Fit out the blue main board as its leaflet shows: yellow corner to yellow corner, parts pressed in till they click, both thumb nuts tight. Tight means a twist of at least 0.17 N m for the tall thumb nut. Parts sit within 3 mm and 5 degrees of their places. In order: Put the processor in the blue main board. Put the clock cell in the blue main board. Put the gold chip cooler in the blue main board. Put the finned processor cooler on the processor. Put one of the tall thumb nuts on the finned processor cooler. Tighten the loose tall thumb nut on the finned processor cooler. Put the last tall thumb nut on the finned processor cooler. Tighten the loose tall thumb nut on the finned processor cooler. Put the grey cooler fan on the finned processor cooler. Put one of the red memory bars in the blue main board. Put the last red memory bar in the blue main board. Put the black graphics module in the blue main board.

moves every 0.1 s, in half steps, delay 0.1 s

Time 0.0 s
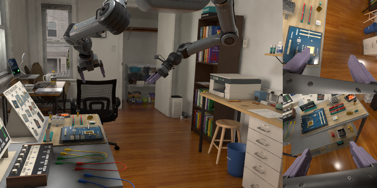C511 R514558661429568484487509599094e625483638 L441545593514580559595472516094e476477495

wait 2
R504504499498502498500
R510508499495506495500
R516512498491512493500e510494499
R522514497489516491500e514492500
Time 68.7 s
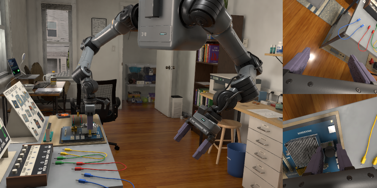C511 R436610586500600500520500402034e425505651 L542589471441580490448472581094e618521541

R500500500500492500500
R500500500500454500500
R500500500500414500500
R498500500500396500500
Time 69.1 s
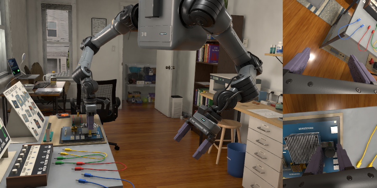C511 R436610586500600500543500410034e424505651 L542589471441580490448472581094e618521541

R498500500500392500500e489488493
R500500500500392500500
R500500500500390500500
R502500502500390500500
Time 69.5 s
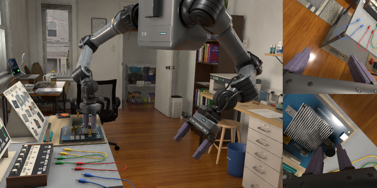C511 R436610586500600500596500471034e422503650 L542589471441580490448472581094e618521541

R500500500500392500500
R498500500500392500500e489488493
R498500500500392500500
R498500500500392500500
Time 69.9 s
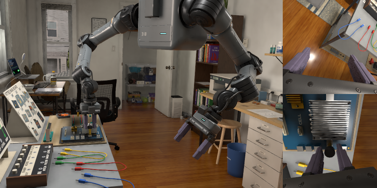C511 R436610586500600500586500552034e421501649 L542589471441580490448472581094e618521541

R502500500500392500500
R500500498498392500500
R500500498500392500500e489490491
R500500500500392500500
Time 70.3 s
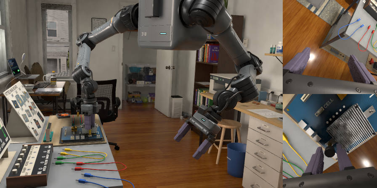C511 R436610586500600499519501598034e419499648 L542589471441580490448472581094e618521541

R500500498500392500500
R500500500500394500500
R500500500500392500500
R500500500500392500500e488490487
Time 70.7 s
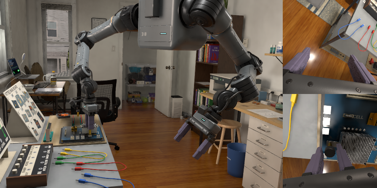C511 R436610586501600500441501581034e417498645 L542589471441580490448472581094e618521541

R500500500500392500500
R500500498500392500500
R502500500500392500500
R500500500500392500500
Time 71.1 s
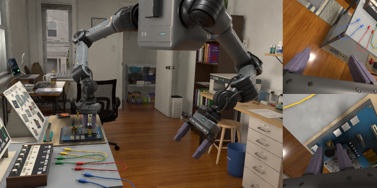C511 R436610586500600500401500510034e415496643 L542589471441580490448472581094e618521541

R500500500500392500500e490490485
R500500500500392500500
R500500500500400500500
R502500500500440500500
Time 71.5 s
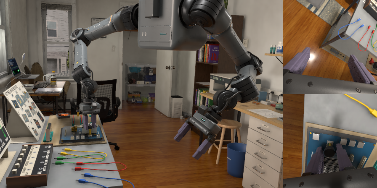C511 R436610585500600501431500427034e413493640 L542589471441580490448472581094e618521541

R500500500500480500500
R500500500
R500500502500500500500
hold
R500500500
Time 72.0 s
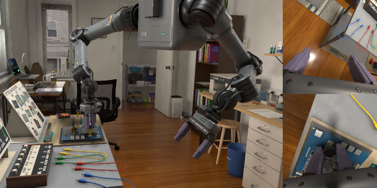C511 R436610585500600500438500421034e413493640 L542589471441580490448472581094e618521541

R500500500500500500467
hold
R500500500
hold
R500500500500508500500
